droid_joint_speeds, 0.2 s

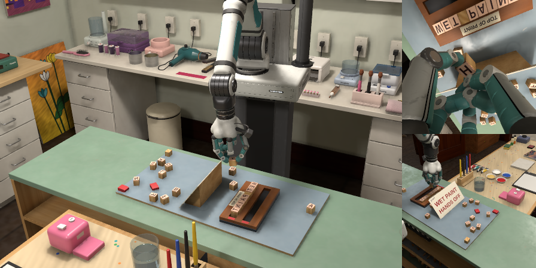R joints -6 28 110 7 43 83, 558 77 159, -1 8 -100, 14 -99 -8, 18, tips 0 -25 147, -14 4 119, 7 11 148, -7 11 148, 20 7 92. Torso joints 723. Base. Camera 1795 496 927, -82 -34 -46, -37 93 -4

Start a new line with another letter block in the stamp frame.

[-0.49, 0.04, 0.18, 0.17, -0.30, 0.76, 0.98, 0.000, 0.000, 0.000, 0.000, 0.000, 0.000, 0.000, 0.000, 0.000, 0.000, 0.000, 0.000, 0.000, 0.000, 0.000, 0.000, 0.000, 0.000, 0.00]
